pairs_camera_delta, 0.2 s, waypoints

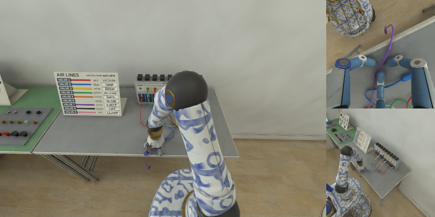R -39 238 785, -1 67 74, -52 -64 57, 27, tips 0 -22 133, 19 11 133, -18 11 133. Base. Head 0 48. Camera 1594, 0 -67 -74

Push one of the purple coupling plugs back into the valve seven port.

position x=+0 y=+0 z=+0 rotation rx=+0.1 ry=+0.0 rz=+0.0 grip=-2 thumb thumb_x=+0 thumb_y=+2 thumb_z=+0 index index_x=-1 index_y=-1 index_z=+0 middle middle_x=+1 middle_y=-1 middle_z=+0 | base forward=+0 left=+0 turn_left=+0.0
